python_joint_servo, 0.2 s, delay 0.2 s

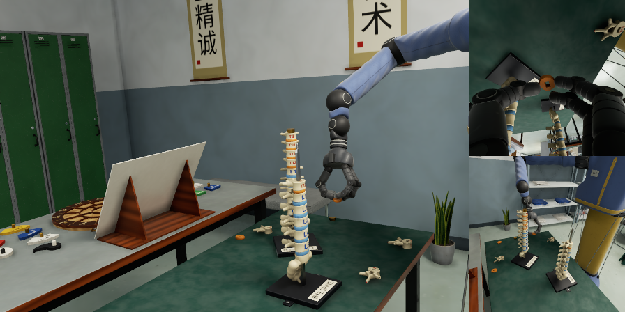R joints 85 60 -114 123 -47 -4 -14, 559 -216 157, -1 40 -92, -94 31 14, 18, tips 0 -22 159, 15 21 161, -15 15 160. Torso joints 795. Base. Camera 304 1236 596, 39 -90 -18, -92 -38 -7
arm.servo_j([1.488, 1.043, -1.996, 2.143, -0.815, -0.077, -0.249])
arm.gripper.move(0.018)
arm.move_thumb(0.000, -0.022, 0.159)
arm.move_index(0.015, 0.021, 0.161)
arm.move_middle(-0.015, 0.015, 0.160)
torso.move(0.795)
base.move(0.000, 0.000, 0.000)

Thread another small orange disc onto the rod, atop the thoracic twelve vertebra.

arm.servo_j([1.594, 0.938, -1.936, 2.259, -0.917, -0.084, 0.062])
arm.gripper.move(0.003)
arm.move_thumb(0.000, -0.018, 0.157)
arm.move_index(0.015, 0.016, 0.159)
arm.move_middle(-0.015, 0.014, 0.159)
torso.move(0.791)
